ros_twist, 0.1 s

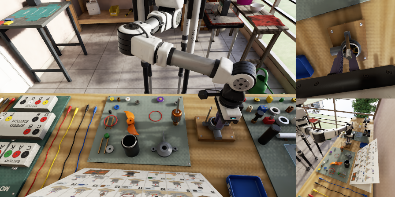R 731 188 74, 1 0 -100, -100 -1 -1, 15. Base. Camera 1071 -28 582, -67 -9 -74, -7 100 -6

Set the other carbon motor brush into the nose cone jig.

twist: {linear: {x: -0.009, y: 0.003, z: 0.118}, angular: {x: 0.00, y: 0.00, z: 0.00}}
gripper: {position: 0.022}
cmd_vel: {linear: {x: 0.000, y: 0.000}, angular: {z: 0.00}}
